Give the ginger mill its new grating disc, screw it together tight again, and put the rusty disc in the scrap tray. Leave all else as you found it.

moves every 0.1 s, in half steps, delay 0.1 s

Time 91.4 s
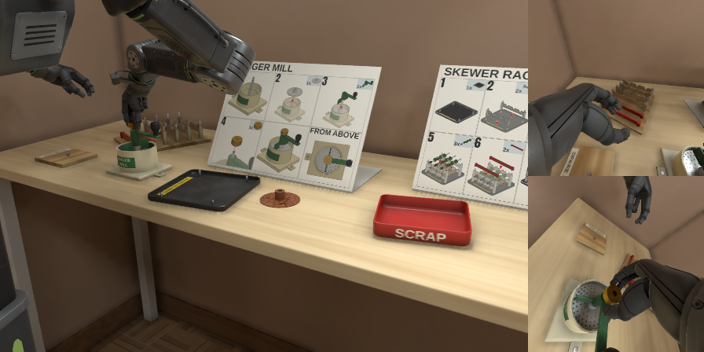C519 R414569563500600500443500583033t512517604i520562606m506562605r492534552l482533547e480525490 L373554594566574491486500401033t513483604i520438605m506437605r492466556l482467550e290506522

R546496528l501500501
R537496541500498500500r500500502
R488498536500496500500 L502498497
R436498501500494500500l500500501
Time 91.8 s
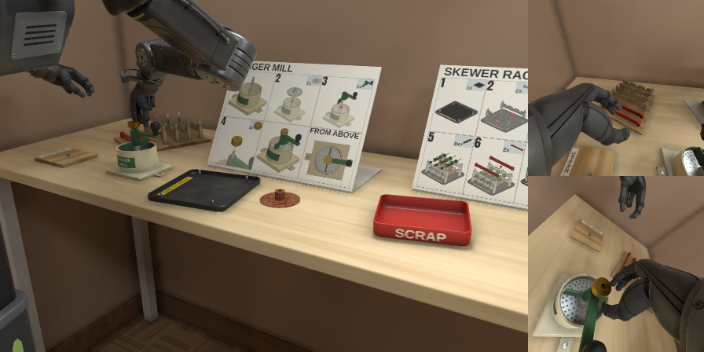C519 R418569567500600500443500582033t512517604i520562606m506562605r492534554l482533548e481523490 L374554594566574491486500401033t513483604i520438605m506437605r492466556l482467550e290506522

R413498453500494500500l500500501
R441498422501494498500l500500501
R495498415502494501500t511505501l500500502e539508462
R549498452502494501500t512511500
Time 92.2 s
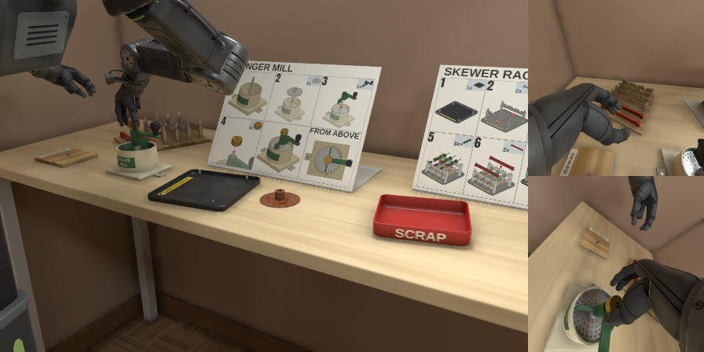C519 R409569560500600500440500580036t511514605i520562606m506562605r492534555l482533549e478526490 L374554594566574491486500401033t513483604i520438605m506437605r492466556l482467550e290506522

R590500511500494500500t503504500
R579500558499492502500t500501500
R539500583498494499500t498499500m498491499
R482500559500494500500i498492499m498491498
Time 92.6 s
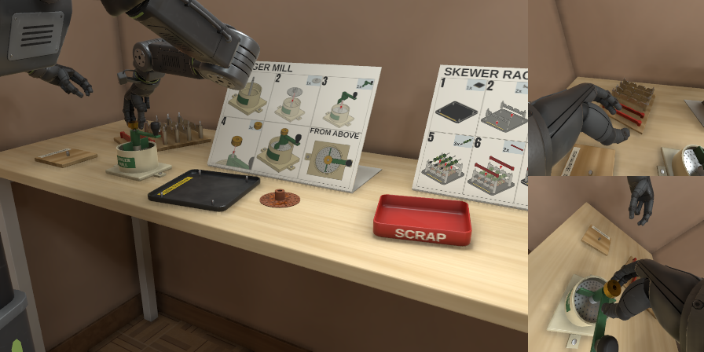C519 R417569563500600500437500578037t514518604i522568606m506565606r492534555l482533550e483523489 L373553594567574491487500401033t513483604i520438605m506437605r492466556l482467550e289506522

R426498508500494500500m499498499
R415496453500494500500i500499500
R446496413501494498500
R498496418502494501500t510505501m501501501
